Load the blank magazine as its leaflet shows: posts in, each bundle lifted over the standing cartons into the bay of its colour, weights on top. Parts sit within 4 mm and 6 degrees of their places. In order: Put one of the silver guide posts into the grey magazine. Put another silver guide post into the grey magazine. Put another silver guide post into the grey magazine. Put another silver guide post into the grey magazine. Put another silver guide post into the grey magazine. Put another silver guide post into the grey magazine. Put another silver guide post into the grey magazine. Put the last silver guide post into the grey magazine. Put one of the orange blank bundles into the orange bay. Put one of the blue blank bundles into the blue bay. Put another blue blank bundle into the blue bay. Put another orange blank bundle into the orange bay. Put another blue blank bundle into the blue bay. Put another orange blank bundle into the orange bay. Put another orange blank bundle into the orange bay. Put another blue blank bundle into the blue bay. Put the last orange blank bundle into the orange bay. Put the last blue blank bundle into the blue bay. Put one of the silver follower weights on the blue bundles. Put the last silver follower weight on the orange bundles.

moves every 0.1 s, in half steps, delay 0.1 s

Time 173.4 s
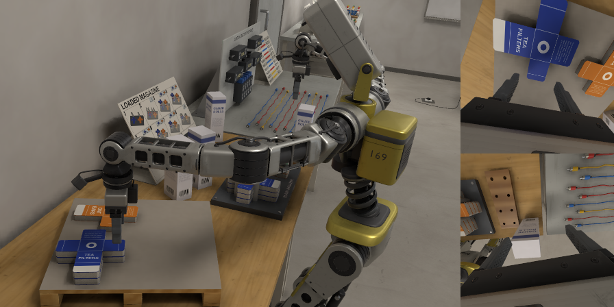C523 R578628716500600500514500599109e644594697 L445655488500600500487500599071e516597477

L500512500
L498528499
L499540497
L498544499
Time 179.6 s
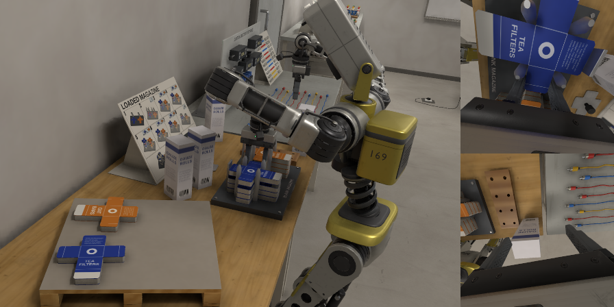C523 R578628716500600500514500599109e644593697 L535664612500600500404500529044e502579555

hold
L500500500
hold
L500500500500500500512
hold
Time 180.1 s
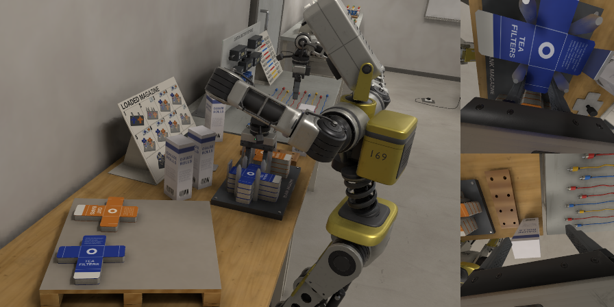C523 R578628716500600500514500599109e644593697 L535665612500600500404500529044e502579556

hold
hold
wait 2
L500484500
L500464500
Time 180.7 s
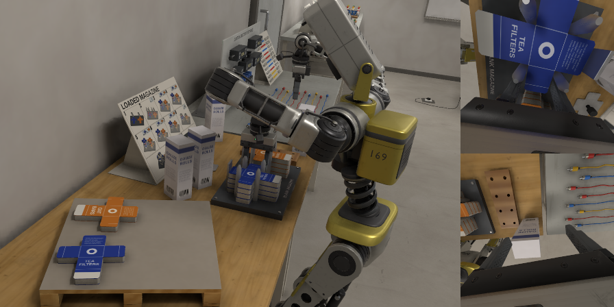C523 R578628716500600500514500599109e644593697 L535665612500600500404500529056e502579556

L500446500
L497436498500502500525
L492440490500508500500
L484452477498514499500
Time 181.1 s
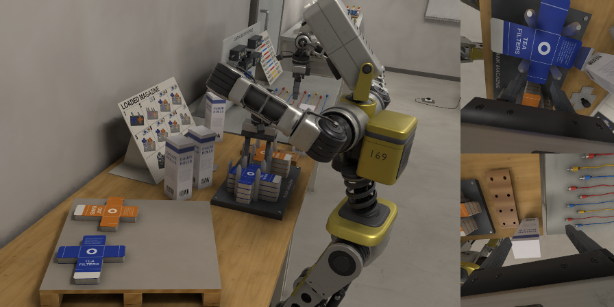C523 R578628716500600500514500599109e644593697 L534655612500600500405500530068e503574552

L465466451498522499500
L448480425500528500500e486498405
L439490414500530500500
L436496412499530502500
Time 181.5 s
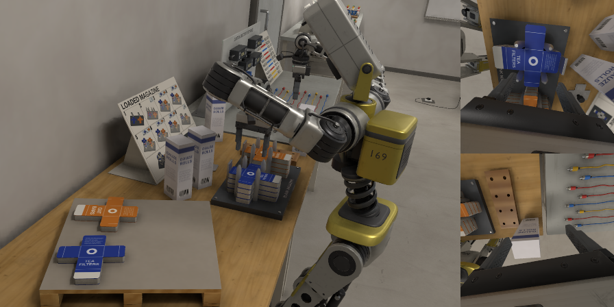C523 R578628716500600500514500599109e644593697 L527647602500600500410500544081e500572537

L431500412499530502500
L427502414498530499500
L425500417498532499500e517530401
L423500421499532502500e523528410
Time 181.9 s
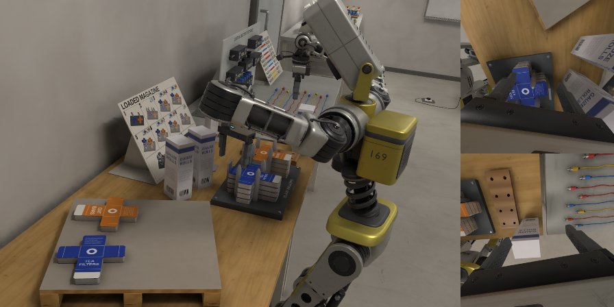C523 R578628716500600500514500599109e644593697 L512646582500600500423500564081e500578512

L418500425499530502500e524530423
L414502427497530501500e523530436
L412502430498532499500e521528449
L410504434500532500500e518524462
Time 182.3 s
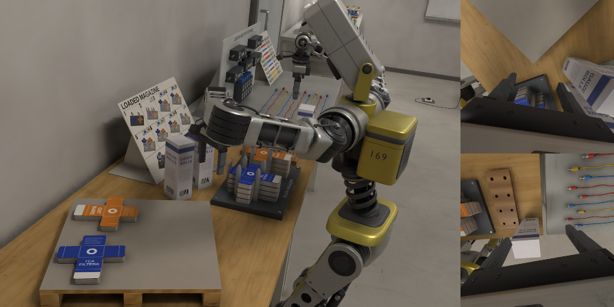C523 R578628716500600500514500599109e644593697 L495646566500600500440500580081e505585495

L407504437499530502500e513520473
L406506439499530502500e507514486
L405506440499532502500e503506495
L404506442499532502500
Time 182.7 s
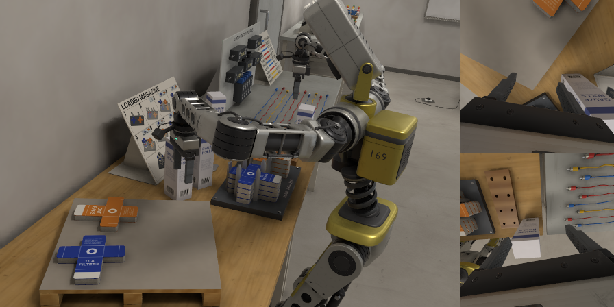C523 R578628716500600500514500599109e644593697 L475647552501600500460500592081e508589488

L405506447499530502500
L409508450499528502500
L422516458499526502500
L440524468499520502500
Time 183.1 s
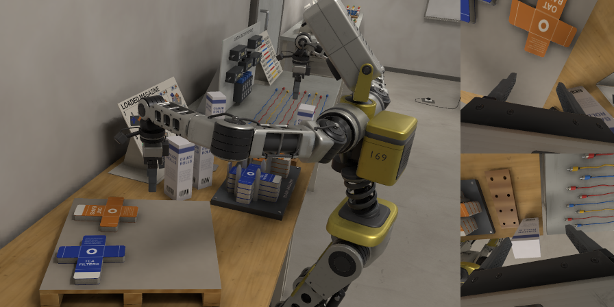C523 R578628716500600500514500599109e644594697 L454649539501600500482500598081e507590490

L463534480499512502500
L481542492
L493538500500502500500
L499528502
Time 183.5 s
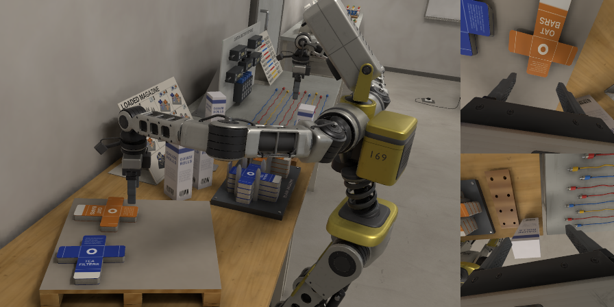C523 R578628716500600500514500599109e644594697 L446656534500600500492500600081e504593493

L499514502
L500504500
hold
hold
L500512500
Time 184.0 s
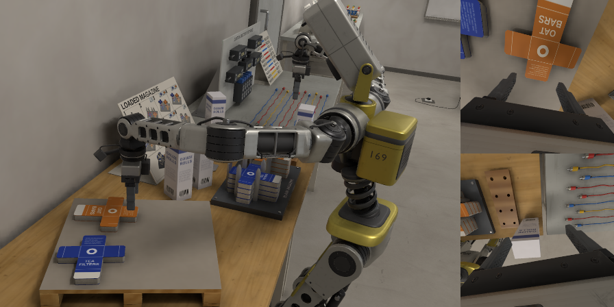C523 R578628716500600500514500599109e644594697 L445660534500600500492500600081e504594494

L498528499
L498540499
L498544499502498501500
L500538500
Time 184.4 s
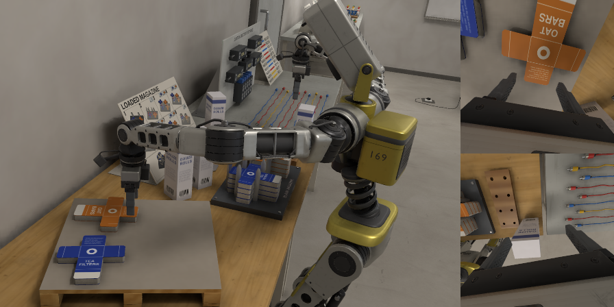C523 R578628716500600500514500599109e644594697 L445665534501600500492500600081e503595495

L500526500e497500505
L500512500
L499502502
hold
